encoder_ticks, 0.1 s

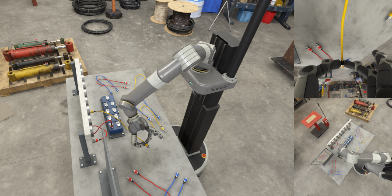R joints -41 63 -35 97 53 79 104, 522 270 972, -27 47 -84, -94 -32 12, 8, tips 0 -18 158, 30 95 176, 0 13 161, -30 95 176. Torso joints 970. Base. Camera 835 868 1989, -32 -65 -69, -93 37 8
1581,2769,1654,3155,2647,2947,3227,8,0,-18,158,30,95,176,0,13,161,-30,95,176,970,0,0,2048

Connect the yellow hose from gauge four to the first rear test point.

1629,2746,1660,3074,2447,3034,3135,0,0,-6,151,30,94,176,0,-5,150,-30,94,176,970,0,0,2048
